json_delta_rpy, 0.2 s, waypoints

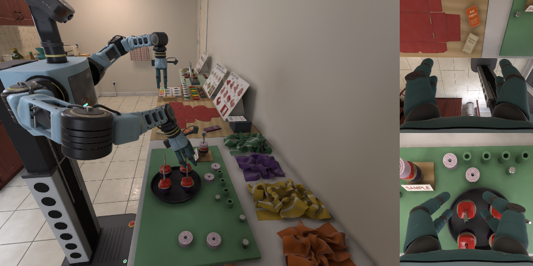R 512 -153 973, 43 1 -90, 0 -100 -1, 56, tips 19 -36 131, 19 36 131, -19 35 131, -19 -35 131. L 402 305 1169, 0 0 -100, 0 -100 0, 112, tips 19 66 131, 19 -66 131, -19 -66 131, -19 66 131. Base. Camera 455 -787 1444, 13 87 -48, 99 -14 2

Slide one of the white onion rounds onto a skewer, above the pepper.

{"right": {"position": {"x": -0.2, "y": -2.7, "z": 50.5}, "rotation": {"roll": 0.0, "pitch": 0.1, "yaw": 0.1}, "grip": 0.51, "thumb": {"thumb_x": 0.0, "thumb_y": -0.2, "thumb_z": 0.0}, "index": {"index_x": 0.0, "index_y": 0.4, "index_z": 0.0}, "middle": {"middle_x": 0.0, "middle_y": 1.6, "middle_z": -0.3}, "ring": {"ring_x": 0.0, "ring_y": -0.5, "ring_z": 0.0}}, "left": {"position": {"x": -0.2, "y": 0.0, "z": 0.1}}, "base": {"forward": -0.1, "left": -0.2, "turn_left": 0.0}}
